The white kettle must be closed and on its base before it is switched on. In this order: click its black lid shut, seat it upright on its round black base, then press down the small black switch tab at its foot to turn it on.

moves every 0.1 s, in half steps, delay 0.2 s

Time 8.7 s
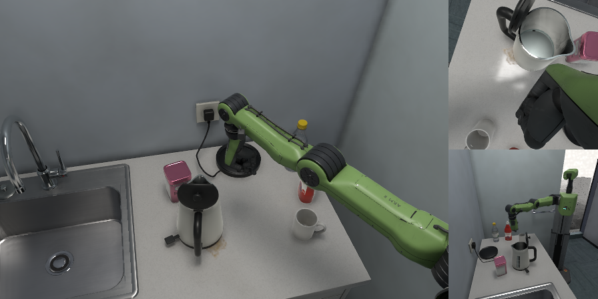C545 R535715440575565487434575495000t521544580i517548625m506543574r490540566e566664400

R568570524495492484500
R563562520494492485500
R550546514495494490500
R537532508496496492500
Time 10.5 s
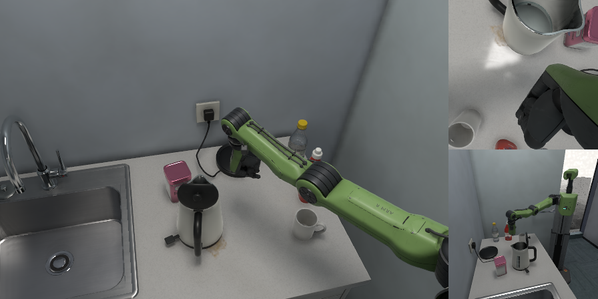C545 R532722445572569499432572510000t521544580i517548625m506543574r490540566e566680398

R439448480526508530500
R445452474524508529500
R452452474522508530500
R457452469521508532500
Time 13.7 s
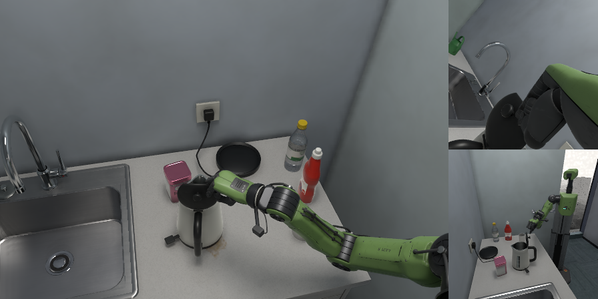C545 R499705413453579539428440536000t521544580i517548625m506543574r490540566e595730385

R500520559482520498500
R499522554475524498500
R500524546471524499500
R500524540471526499500
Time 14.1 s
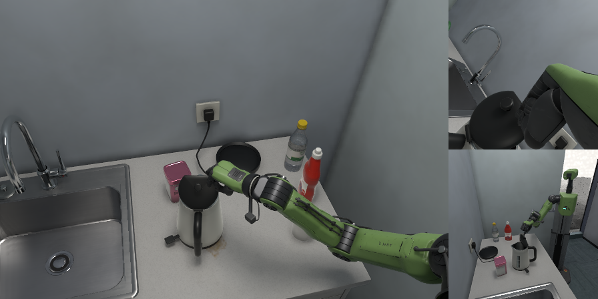C545 R499708423458583538432444547000t521544580i517548625m506543574r490540566e595727389

R501524536473524500500
R501528530475522500500
R501530523477520499500
R501528515481516500500
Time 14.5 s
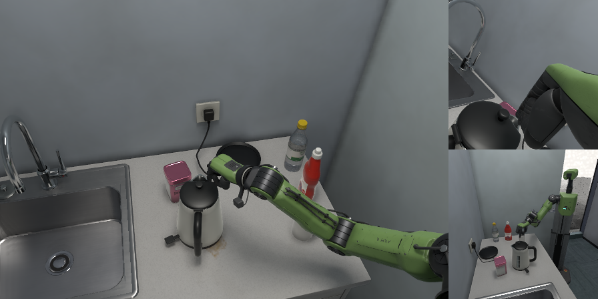C545 R499715432465590526443458570000t521544580i517548625m506543574r490540566e591723391

R499522508487510500500
R501514503494506500500
hold
hold
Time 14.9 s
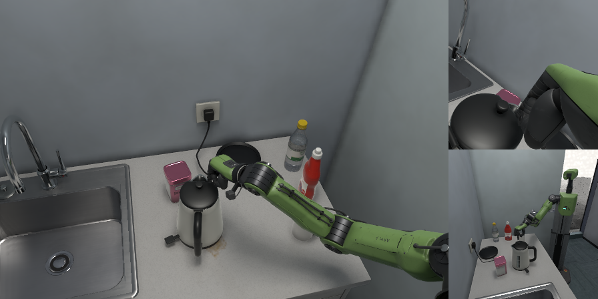C545 R499720435467593518450466580000t521544580i517548625m506543574r490540566e589722391

hold
hold
R499504497
R499510497500500500500
R499512497498500499500
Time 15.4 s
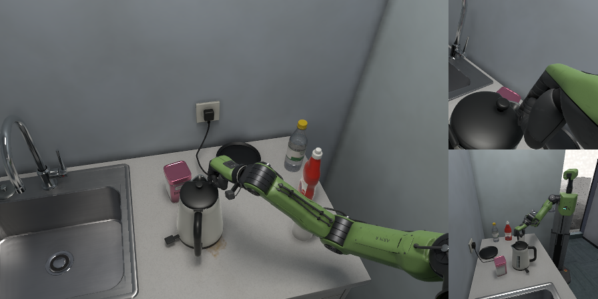C545 R499720435467593518450467580000t521544580i517548625m506543574r490540566e590722391

R498512499
R498512499
R500512500
R500512500
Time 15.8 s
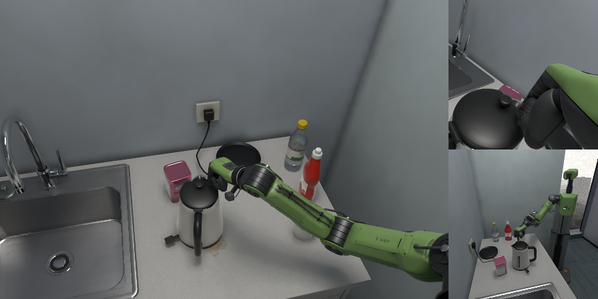C545 R499723434467593517450468581000t521544580i517548625m506543574r490540566e590723390

R500512500
R501512498501500498500
R501514498
R500518500499500497500
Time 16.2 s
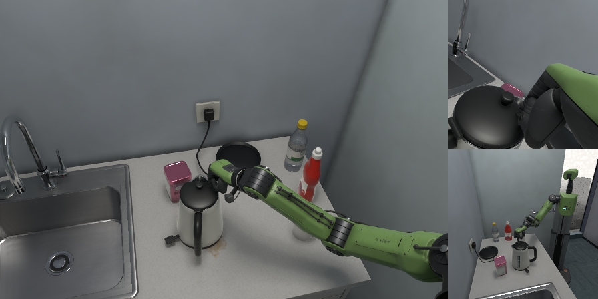C545 R499725435467593517450468581000t521544580i517548625m506543574r490540566e591723390

R499522502
R499526502i500498499
R499528502
R499530502
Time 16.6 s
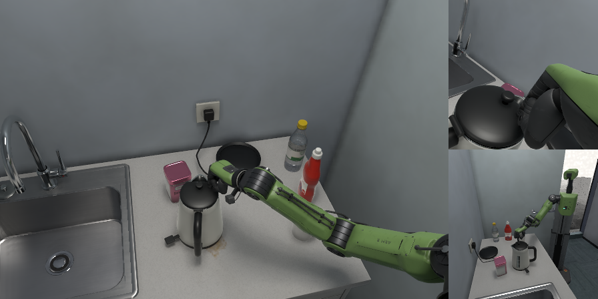C545 R499726434467593517450468580000t521544580i517549625m506543574r490540566e591724390

R497502503499500497500
hold
R494504504i501495499
Ri500497499
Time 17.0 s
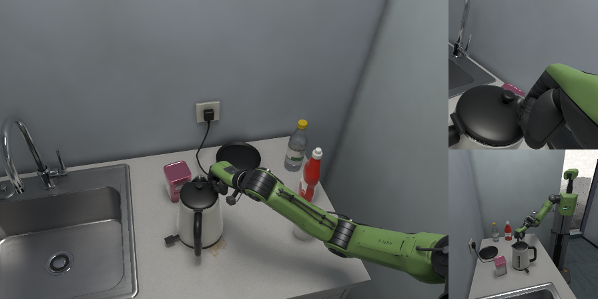C545 R500725434467593517450467580000t521544580i517550625m506543574r490540566e591724390

hold
Ri500497499
R499498497499500497500
R496478494501498498500
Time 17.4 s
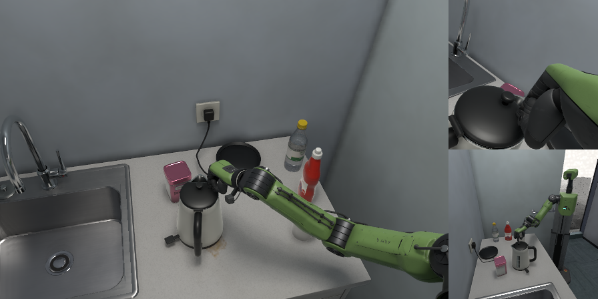C545 R499725434467593517450468580000t521544580i517548624m506543574r490540566e591724390

R489460482504494499500i500499500
R479450462505488497500i500502501
R469460439503482497500
R460478422499478496500
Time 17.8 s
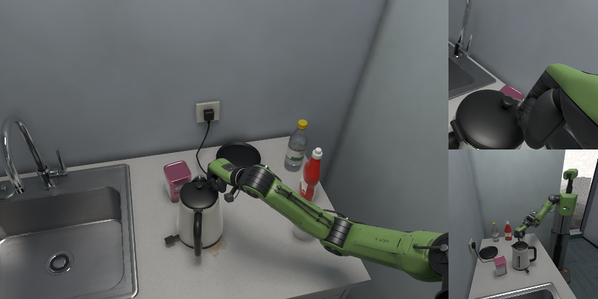C545 R498721432468593517447467578000t521544580i518546624m506543574r490540566e587722389

R454502416497476495500
R452520415498472493500
R456538421501472492500
R464560429506470489500
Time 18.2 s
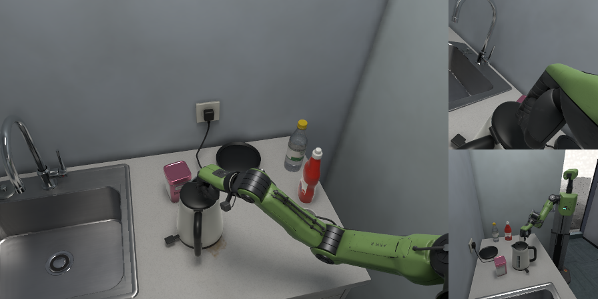C545 R490717416468594512435469569000t521544580i518547624m506543574r490540566e579724379

R474574445509472486500
R492572466513476485500
R514560483514482488500
R536536493
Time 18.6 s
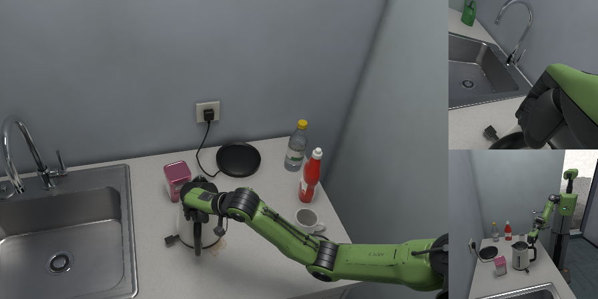C545 R484728405473596510421472555000t521544580i518547624m506543574r490540566e577727372

R552516494504500499500
R558502496501506503500
R561502499501506504500
R558502502503506505500
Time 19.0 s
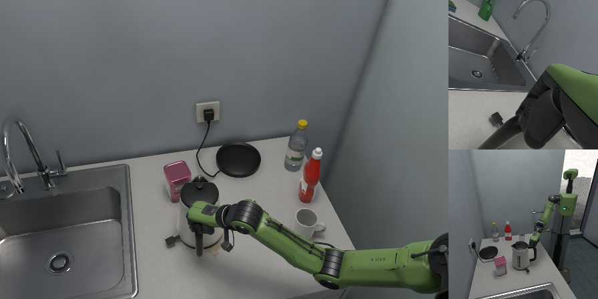C545 R491736402477596516416472547000t521544580i517549625m506543574r490540566e587734371

R557502506503506505500
R556502510503506503500i499499500
R555502512503506503500
R554500514503508503500
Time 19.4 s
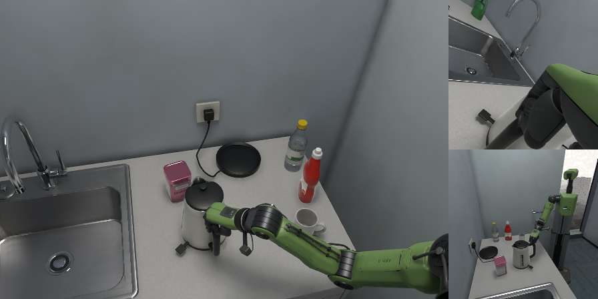C545 R503736403474595519420468551000t521544580i518548625m506543574r490540566e598737374

R553500517503508503500
R552500521501510503500
R551502523501512503500
R550502527501512503500
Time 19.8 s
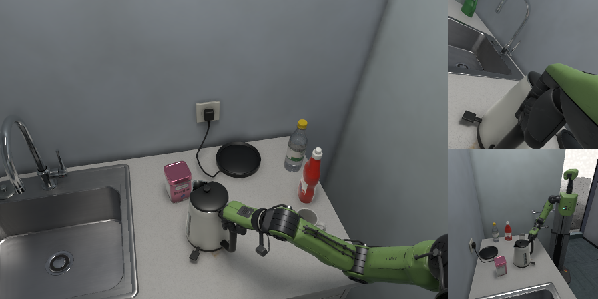C545 R512736405474594522423466554000t521544580i517546624m506543574r490540566e607738378

R548500528501512503500
R541498528501512503500i499502501
R526490523498512506500i499503501
R498474506492512510500
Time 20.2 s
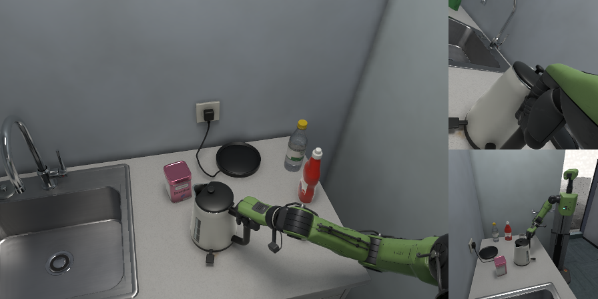C545 R524736411473593525429463560000t521544580i517546624m506543574r490540566e621734388

R473456491484514516500i499503501
R462448488477518518500
R463448492475522519500i500499500
R470454501475522519500
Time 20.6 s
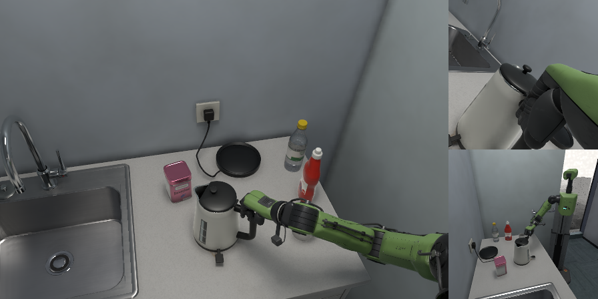C545 R523730412468592521438463569000t521544580i517549625m506543574r490540566e615734388

R477460512477524520500
R483468520477524520500
R484472524479526518500
R482478528479526518500
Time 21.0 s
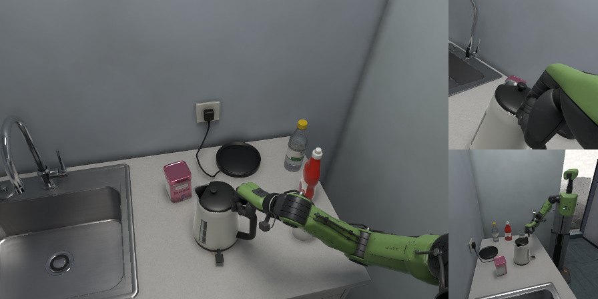C545 R516721412458590511456469584000t521544580i517548624m506543574r490540566e605731388

R483480532481526519500
R484484535481526519500
R483486539481526521500
R483488541481526521500
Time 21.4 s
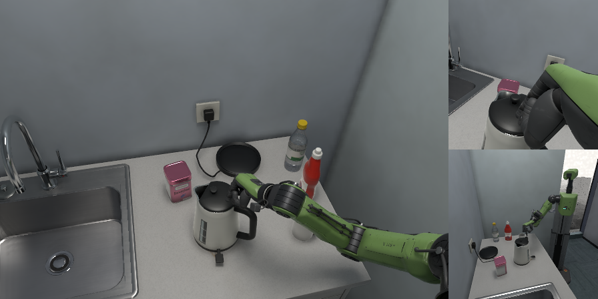C545 R512716418448585507476478594000t521544580i517548624m506543574r490540566e601728390

R481488540481526519500
R481490538482524517500
R483492534484520516500
R485492527489516513500
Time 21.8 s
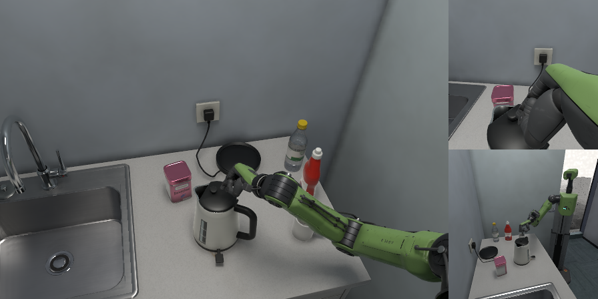C545 R508714426438578506496490599000t521544580i517548624m506543574r490540566e597725392

R490494518493510508500
R495496509496506505500
hold
R502500501500500500500
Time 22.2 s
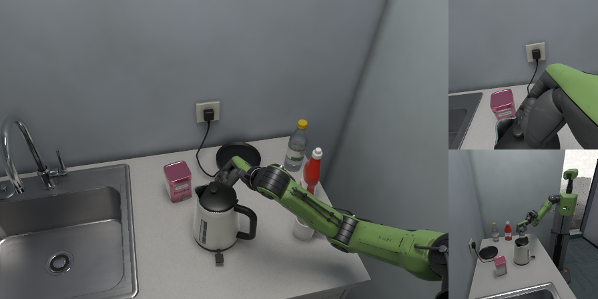C545 R505712431432573506507498600000t521544580i517548624m506543574r490540566e594723393

hold
Rt499500501i500502501
Rt498499514i498518504m500502508r500500502
Rt496482536i498546502m499515527r499504520
Rt496453540i502569489m498553540r497533545
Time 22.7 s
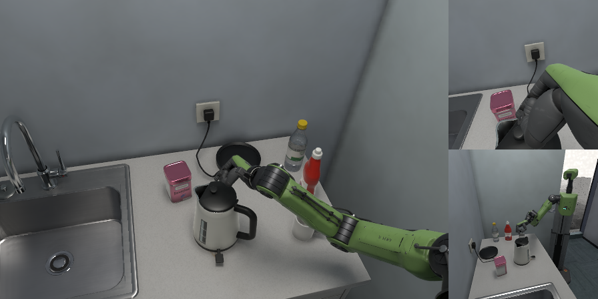C545 R505712431432573506507498600000t521544581i517549625m506543574r490540566e595723393

Rt494427518i502565479m498577528r495570543
Rt497435495i503538482m499573507r498585518
Rt499461484i504516488
Rt500485489i503505495
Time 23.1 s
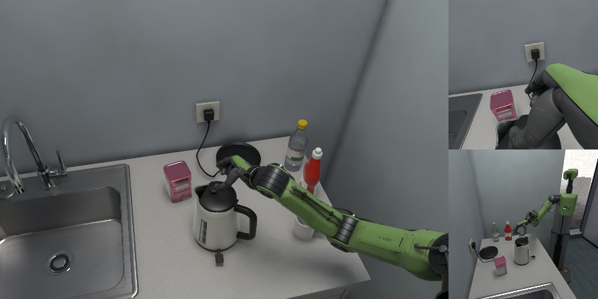C545 R505712431432573506507498600096t515490622i517620615m504603617r486585616e595723393

Rt500495495m500504497r501509495
Rt500498498
R500504500
R500514500e500514500
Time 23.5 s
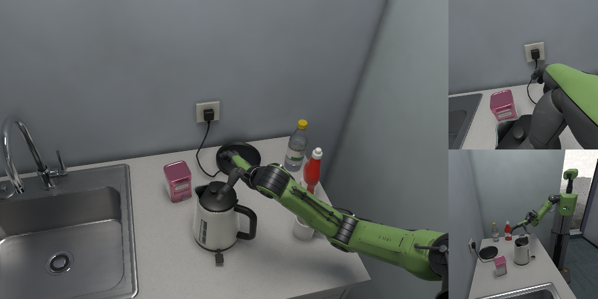C545 R505712431432573506507498600096t515465608i521629607m504630609r487629606e595723393

R500532500e498532499
R498544499e498544499
R498544499e498544499
R498534499e497538501
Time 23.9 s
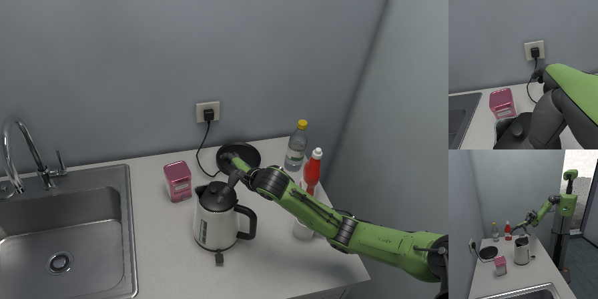C545 R505716431432573506507498600096t515464607i521629607m504631608r487631605e595726393

R501518498e497522501
hold
hold
hold
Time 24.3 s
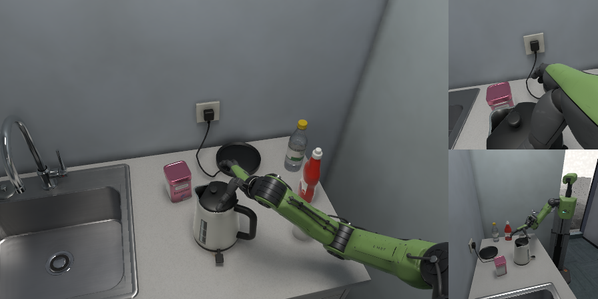C545 R505723431432573506507498600096t515464607i521629607m504631608r487631605e594734393

hold
R502512492500498500500
R503522484500496500500
R504528482500496500500
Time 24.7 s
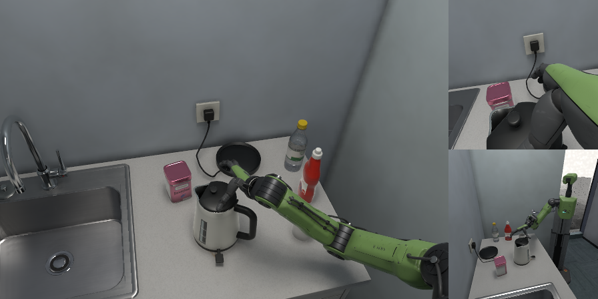C545 R505723431432573506507498600096t515464607i521629607m504631608r487631605e595734392

R502530486500496500500
R501534492500496500500
R499534496
R501522498500498500500
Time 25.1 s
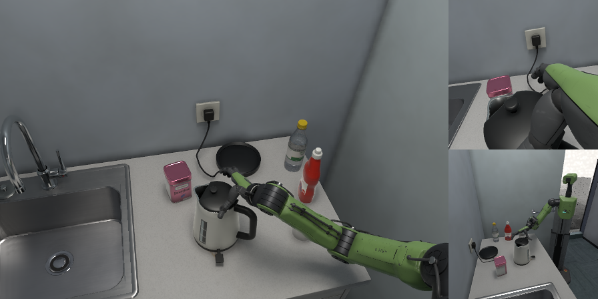C545 R505730428432573504504498600096t515464607i521629607m504631608r487631605e599737391

R501508498
hold
hold
hold
hold
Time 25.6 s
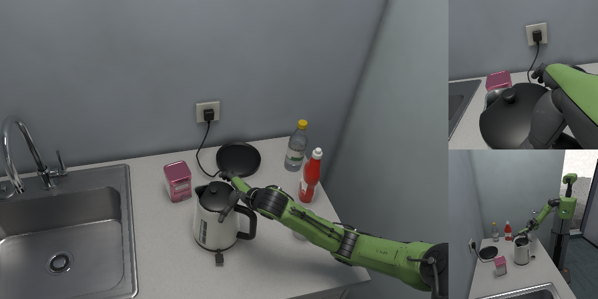C545 R505732427432573503503498600096t515464607i521629607m504631608r487631605e600738390

R500504500
R500506500
R500508500
R500508500
R500510500
R500512500500498500500
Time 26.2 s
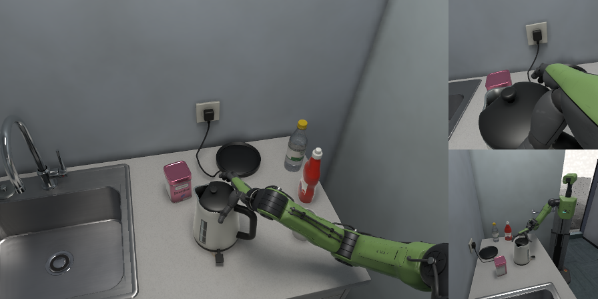C545 R505733427432573503502498600096t515463606i521629607m504631608r487631605e601739390

R500512500t499500499
R499512502
hold
R499500502t497501500
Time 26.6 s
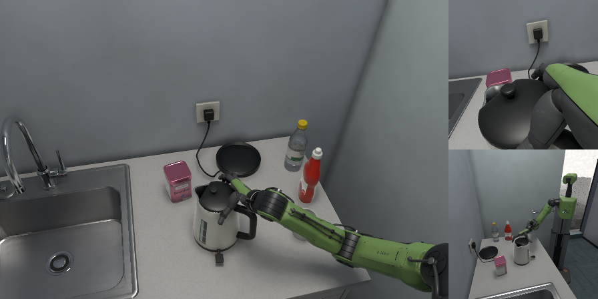C545 R505735427432573502502498600096t517463606i521629607m504631608r487631605e601739389

R501500504
hold
Rt499501501
Rt499502502
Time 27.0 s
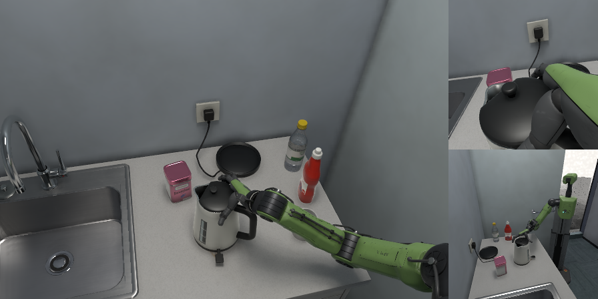C545 R505735427432573502502498600096t515463605i521629607m504631608r487631605e601739389

hold
hold
R504502501502498507500
R505504497506496515500
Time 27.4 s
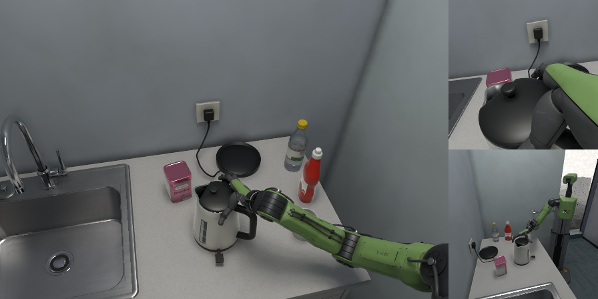C545 R505735427432573503502498600096t515463606i521629607m504631608r487631605e601739390

R508506496507494517500
R509508499506492519500
R509508499506492519500
R507510498505492516500t501499500
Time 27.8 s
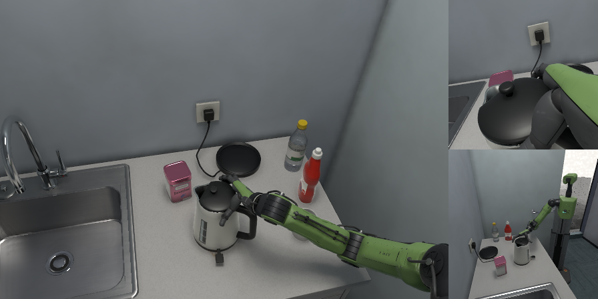C545 R506735427426568503500495600096t514464606i521629607m504631608r487631605e606740390

R505506497503494511500
hold
hold
hold
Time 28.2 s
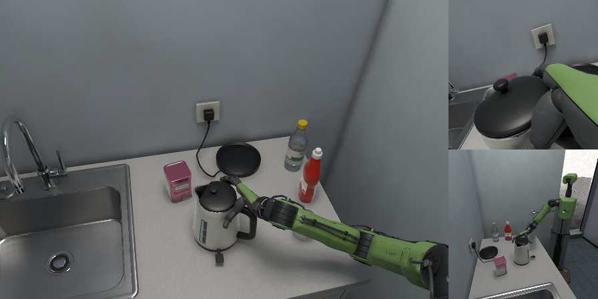C545 R507737426419559501495492600096t515464607i521629607m504631608r488631605e616741392

Rt500505505i500495505m500495505r500494505
hold
Rm500495504r500494505
Rt500503502i501494504m500494504r500494504
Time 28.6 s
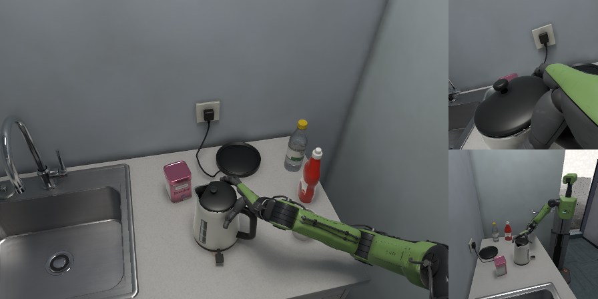C545 R507737426419558501495492600096t515466609i521627609m504629610r488628607e615741392

Rt500503502i501494504m500494504r500494504
Rt500503502i500495504m500495504r500495504
Rt500503502i500501500m500496504r500496503
Rt500503502i500501499m500496504r500496503
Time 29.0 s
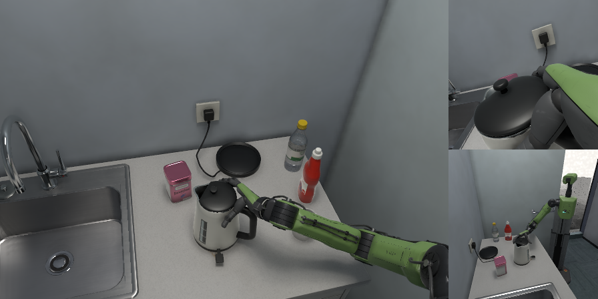C545 R507737426419558501495492600096t515470613i521622614m504621615r488621613e615741392

Rt500503502m500495504r500495503
Rt500503502m500494503r500495503
Rt500503502m500498500r500495503
Rt500504502r500496503
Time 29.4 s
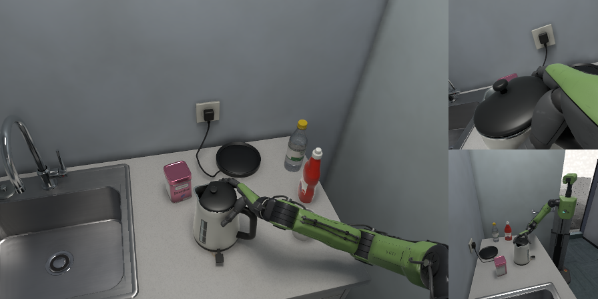C545 R507737426419558501495492600096t515474615i521623613m504618619r488615617e615741392

Rt500504502r500496503
Rr500501500
Rt500503502r500500499
Rr500500499
Rt500502501
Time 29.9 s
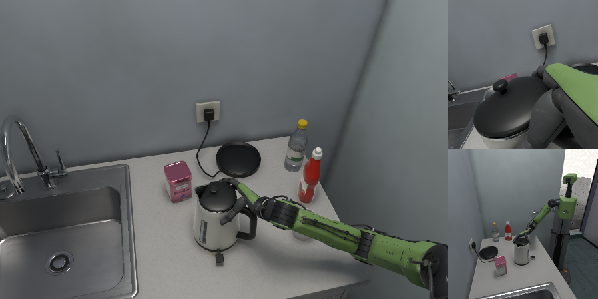C545 R507736427419559501495492600096t515479618i521623613m504618619r488613619e616741392

Rt500502501
R499500497
hold
Rt500499499i500499501m500498501r500501499
Rt500512503i500492504m500494502
Rt501527505i499485506m500489502r500499500
Rt502540505i499479508m500485503r500495502
Ri499482506
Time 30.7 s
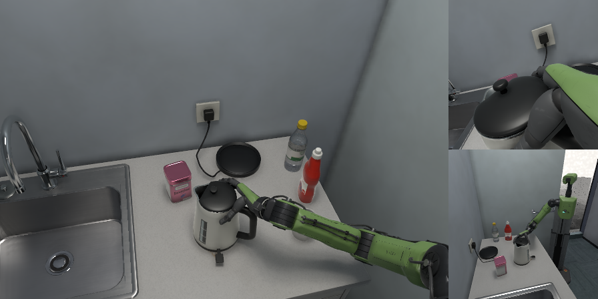C545 R507737426419559501495492600096t515483620i521621614m504618619r488614617e615741392

Rm501485503
Rt500537503i500482506r500498501
Ri500483506
hold
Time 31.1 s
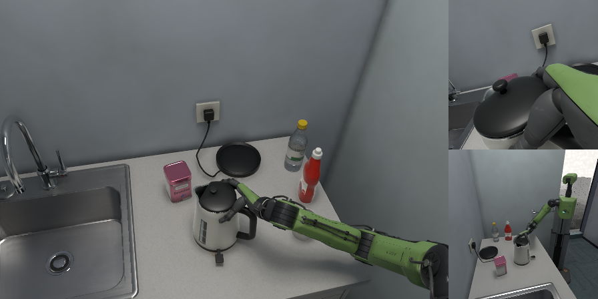C545 R507736426419558501495492600096t516487621i521617615m504616619r487612618e615741392

Rr500499500
hold
R500496500
R500488500t499537503r500496501
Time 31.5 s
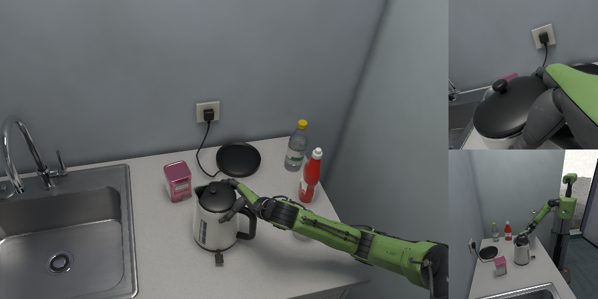C545 R507737426419558501495492600096t516487621i521617615m504616619r488613618e615741392

R500480500500502500500
R500472500502502501500
R501466498502502501500
R503466497502502501500t506538503i500485505
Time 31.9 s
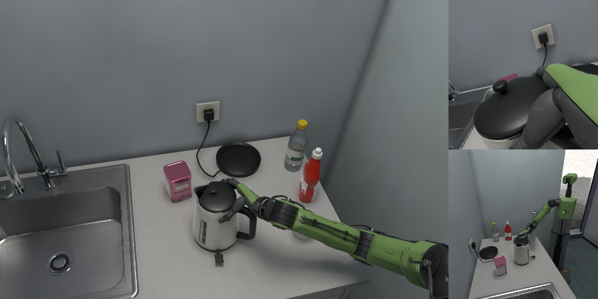C545 R507736426419559501496493600096t512487621i520617616m503616619r487612618e614741392

R506468496
Rt509538503m501485503r501496502
R501486496
R501494496500500500500
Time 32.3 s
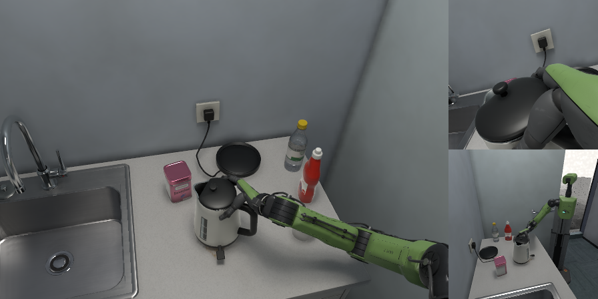C545 R507731427419559503498491600096t511487621i520616616m503616619r487612618e613739393

Rt507538503r500498501
Rm501485503r500499500
hold
R504492493
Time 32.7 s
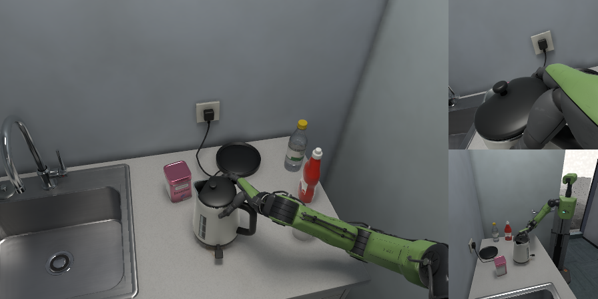C545 R507730427419559503498492600096t513487621i520617616m503616619r487612618e612739393

R505492491r500496501
hold
hold
hold
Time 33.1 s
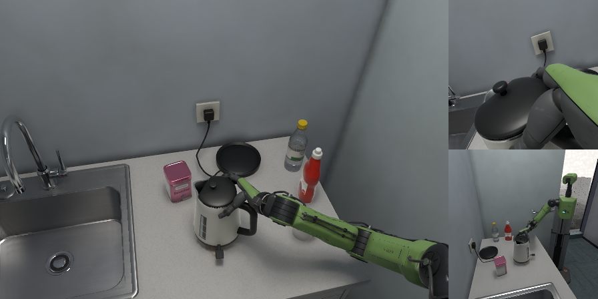C545 R507730426419559503498491600096t514487621i520617616m503616619r487612618e613739393

R504488508498506499500
R505480523496512499500
R508472540496516499500
R515474551499518497500
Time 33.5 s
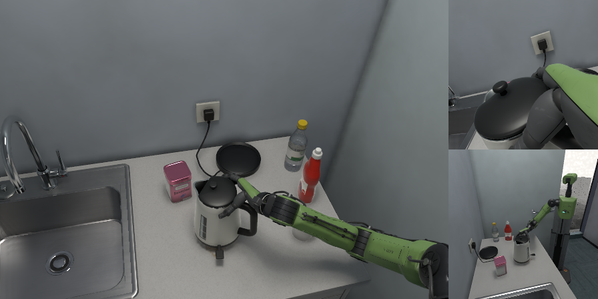C545 R507729428419559505501493600096t514487621i520617616m502616620r486612618e611738394

R520476561501518498500
R522478568500518500500
R523484571500518500500
R523486571500518500500
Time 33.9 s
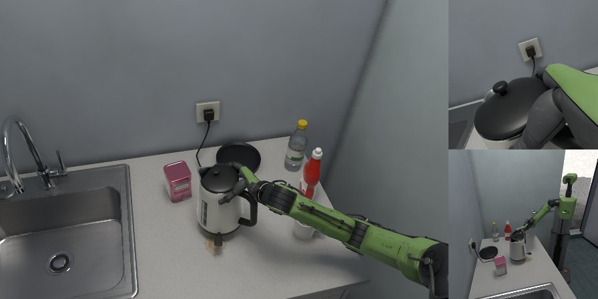C545 R510725440421560514513494599096t514487621i520617616m502616620r486612618e610733399

R523488571500518500500
R523488571502516501500
R523490571502514501500t505537503i501486505m501485503r501496502
R524490573500514500500
